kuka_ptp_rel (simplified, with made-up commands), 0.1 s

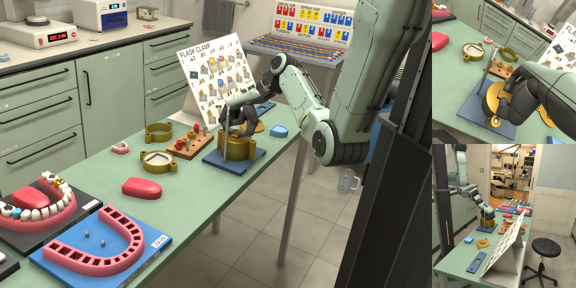R joints 95 3 103 28 -86 -38, 158 -448 932, 7 14 -99, 63 -77 -7, 8, tips 22 37 129, 24 74 131, 8 54 76, -14 52 68. Torso joints 796. Base. Camera 567 557 1489, -28 -83 -48, -95 29 6

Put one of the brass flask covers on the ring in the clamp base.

PTP_REL {A1 -0.03, A2 0.05, A3 -0.33, A4 -0.01, A5 0.24, A6 -0.09}
GRIP(0.0)
SET_thumb({thumb_x -1.4, thumb_y -11.6, thumb_z 6.5})
SET_index({index_x -1.8, index_y 9.6, index_z 6.5})
